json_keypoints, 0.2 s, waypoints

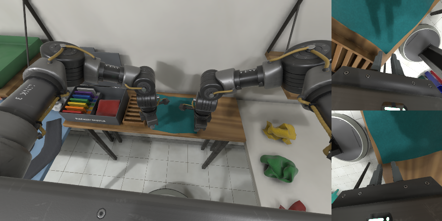R 486 -109 52, 5 0 -100, 100 0 5, 25. L 481 115 47, 2 0 -100, -92 -39 -2, 24. Base. Head 6 54. Camera 122 7 680, 58 6 -81, 10 -99 0
{"right": {"points": [480.9, -108.9, 171.9, 463.7, -109.4, 51.0, 508.9, -109.4, 53.0]}, "left": {"points": [478.3, 115.0, 166.5, 460.9, 105.9, 46.1, 501.5, 123.1, 47.0]}, "base": [0.0, 0.0, 0.000], "head": [0.100, 0.951]}

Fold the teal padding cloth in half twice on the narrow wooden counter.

{"right": {"points": [478.9, -107.1, 161.7, 461.7, -107.6, 40.8, 506.9, -107.6, 42.9]}, "left": {"points": [477.8, 111.3, 160.3, 460.2, 105.8, 39.7, 502.8, 117.2, 41.1]}, "base": [-0.1, 0.0, 0.000]}
